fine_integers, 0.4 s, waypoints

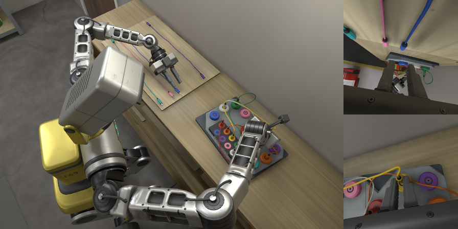R 639 -164 79, 59 16 -79, 25 -97 -1, 10. L 407 200 61, 26 -82 -50, 95 30 0, 24. Base. Camera 157 -435 928, 17 48 -86, 94 -35 -1
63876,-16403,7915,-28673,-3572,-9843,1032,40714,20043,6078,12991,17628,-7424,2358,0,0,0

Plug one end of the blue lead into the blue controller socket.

63824,-16363,7524,-28673,-3572,-9851,0,40715,20038,6090,13014,17599,-7427,2358,13,3,2
